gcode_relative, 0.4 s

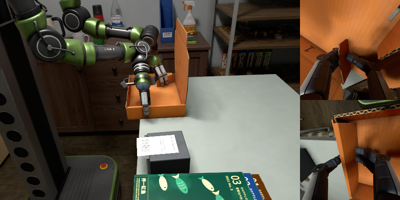R 448 -133 29, 7 -28 -96, -3 96 -29, 19, tips 0 -16 143, 12 21 145, -12 20 145. L 522 140 17, 34 -29 -89, -29 87 -40, 0, tips 0 -2 139, 12 -14 148, -12 -12 148. Base. Camera 488 -889 526, -3 86 -51, 100 1 -4

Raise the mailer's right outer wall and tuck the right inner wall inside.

T1 G91 G1 X-0.3 Y-3.2 Z-0.1 A5.2 B0.1 C0.3 S1.7
